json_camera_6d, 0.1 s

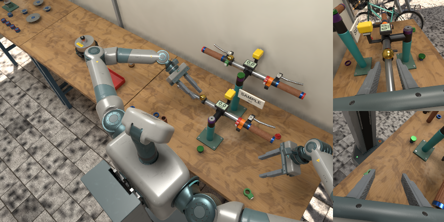R 418 242 1136, -48 39 78, 13 -85 51, 71. L 157 -91 1371, 69 72 7, -64 66 -40, 42. Base. Camera 1279, -9 -57 -82
{"right": {"position": [0.418, 0.242, 1.136], "rotation": [-0.866, -0.349, -0.359, 0.131, -0.850, 0.510], "gripper": 0.071}, "left": {"position": [0.157, -0.091, 1.371], "rotation": [0.335, -0.231, -0.913, -0.637, 0.659, -0.400], "gripper": 0.042}, "base": [0.000, 0.000, 0.000]}

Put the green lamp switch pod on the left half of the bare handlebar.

{"right": {"position": [0.409, 0.279, 1.152], "rotation": [-0.881, -0.202, -0.428, -0.076, -0.833, 0.549], "gripper": 0.071}, "left": {"position": [0.157, -0.091, 1.371], "rotation": [0.336, -0.231, -0.913, -0.637, 0.659, -0.401], "gripper": 0.042}, "base": [0.000, 0.000, 0.001]}
